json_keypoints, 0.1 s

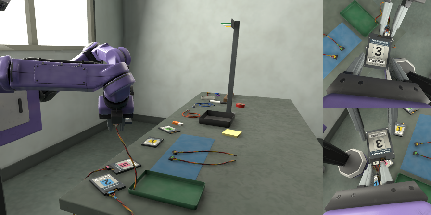R 564 11 165, -30 54 -78, 87 49 0, 23. L 530 106 182, 24 -43 -87, -87 -50 1, 69. Camera 915 -652 409, -28 93 -24, 95 30 3
{"right": {"points": [600.2, -54.1, 259.3, 545.2, 0.7, 165.3, 582.7, 21.5, 165.4]}, "left": {"points": [501.5, 157.1, 286.5, 491.4, 83.9, 182.0, 568.5, 128.2, 181.3]}}

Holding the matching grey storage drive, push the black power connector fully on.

{"right": {"points": [601.5, -55.1, 257.9, 555.4, 6.1, 165.1, 573.0, 16.1, 165.1]}, "left": {"points": [502.5, 153.9, 285.0, 498.1, 81.8, 181.4, 566.4, 121.4, 181.0]}}
